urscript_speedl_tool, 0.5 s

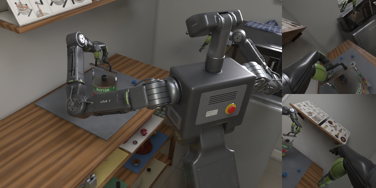R 314 590 1396, -65 71 28, -65 -71 27, 96, tips 15 -13 123, 21 105 124, 4 106 125, -13 107 121, -27 101 104. L -160 654 1249, 17 96 23, -50 29 -82, 5, tips 15 -37 123, 24 -57 125, 6 -57 124, -10 -43 56, -22 -42 51. Base. Camera 933, 3 56 83, 100 -5 0

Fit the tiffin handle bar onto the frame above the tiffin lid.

speedl(in_tool([0.001, 0.000, 0.000, 0.00, 0.00, 0.00]), a=5) # right
rq_move(0) # right
set_thumb([0.000, 0.000, 0.000]) # right
set_index([0.000, 0.000, 0.000]) # right
set_middle([0.000, 0.000, 0.000]) # right
set_ring([0.000, 0.000, 0.000]) # right
set_little([0.000, 0.000, 0.000]) # right
speedl(in_tool([0.002, -0.001, 0.004, 0.02, 0.01, 0.01]), a=5) # left
rq_move(255) # left
set_thumb([0.000, 0.000, 0.000]) # left
set_index([0.000, 0.000, 0.000]) # left
set_middle([0.000, 0.000, 0.000]) # left
set_ring([0.000, 0.000, 0.000]) # left
set_little([0.000, 0.000, 0.000]) # left
set_base([0.000, 0.000, 0.000])
